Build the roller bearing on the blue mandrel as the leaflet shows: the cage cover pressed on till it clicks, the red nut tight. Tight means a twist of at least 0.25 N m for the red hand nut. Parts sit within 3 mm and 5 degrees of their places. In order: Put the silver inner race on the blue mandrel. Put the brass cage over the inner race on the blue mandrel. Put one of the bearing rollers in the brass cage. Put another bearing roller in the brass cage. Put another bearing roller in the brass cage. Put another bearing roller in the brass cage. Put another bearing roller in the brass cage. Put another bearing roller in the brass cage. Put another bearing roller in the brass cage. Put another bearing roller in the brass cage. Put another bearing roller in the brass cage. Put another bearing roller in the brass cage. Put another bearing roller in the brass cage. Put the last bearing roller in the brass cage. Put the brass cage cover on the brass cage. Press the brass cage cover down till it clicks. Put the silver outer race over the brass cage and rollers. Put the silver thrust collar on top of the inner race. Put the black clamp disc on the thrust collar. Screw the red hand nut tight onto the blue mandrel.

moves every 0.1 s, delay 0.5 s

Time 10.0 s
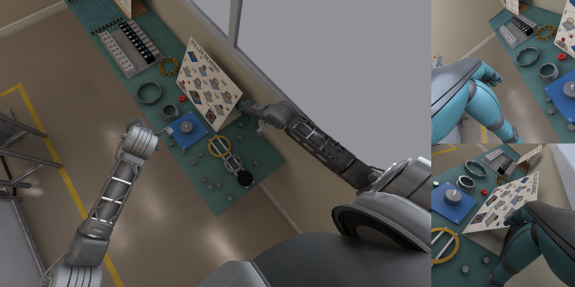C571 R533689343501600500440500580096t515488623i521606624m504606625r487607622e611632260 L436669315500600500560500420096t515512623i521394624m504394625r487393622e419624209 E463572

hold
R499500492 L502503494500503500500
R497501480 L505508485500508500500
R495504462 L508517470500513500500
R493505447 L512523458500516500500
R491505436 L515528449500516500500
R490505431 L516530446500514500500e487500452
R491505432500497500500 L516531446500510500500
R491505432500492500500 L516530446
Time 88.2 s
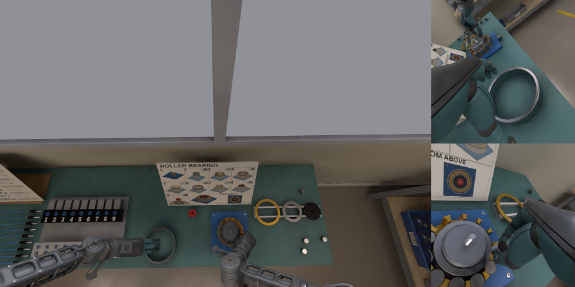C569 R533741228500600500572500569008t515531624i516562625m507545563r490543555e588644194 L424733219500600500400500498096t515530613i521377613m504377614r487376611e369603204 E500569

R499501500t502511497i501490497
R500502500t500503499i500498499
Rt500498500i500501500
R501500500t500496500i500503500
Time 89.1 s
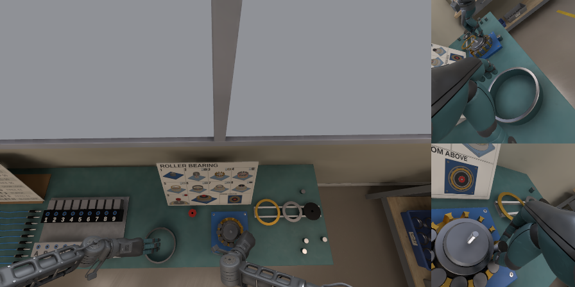C569 R533743228500600500572500569011t515529624i516565625m507545563r490543555e588644194 L424733219500600500400500498096t515530613i521377613m504377614r487376611e369603204 E500569

R567506487500473500500r500499505e556466507
R567506487500472500500r500499504e551464508
R567505488500472500500m500500501e544464509
R567505486500471501500
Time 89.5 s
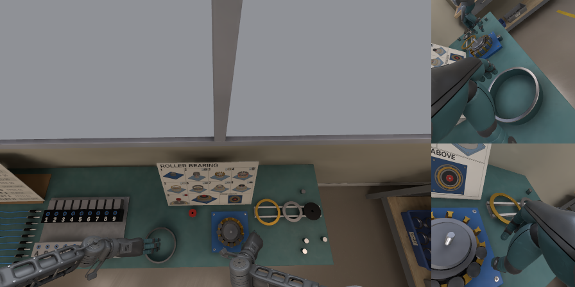C569 R547741226500600500565500576022t515521624i515572625m507543570r490542560e601638194 L424733219500600500400500498096t515530613i521377613m504377614r487376611e369603204 E500569

R566506487500471501500
R565506487500471501500
R559506489500472500500
R546506491500475500500
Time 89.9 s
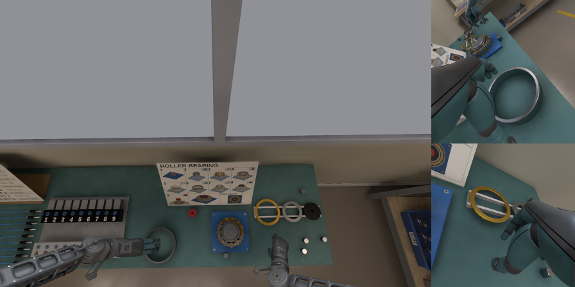C569 R573743221501600500532500595022t515521624i516572625m507543573r490541566e622625197 L424733219500600500400500498096t515530613i521377613m504377614r487376611e369603204 E500569

R529506494500479500500
R513504497500487501500
hold
hold
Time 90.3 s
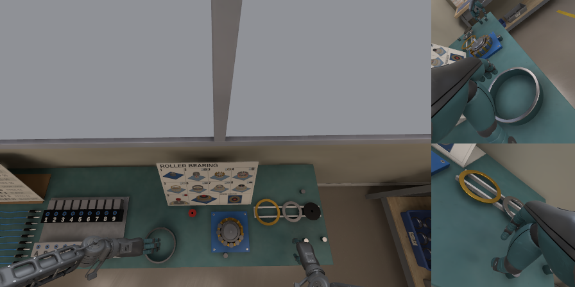C569 R599746215500600500492500600022t515521624i516572625m507543574r490540566e631614200 L424733219500600500400500498096t515530613i521377613m504377614r487376611e369603204 E500569

hold
hold
R498505500t500505500i500496500
R497509499
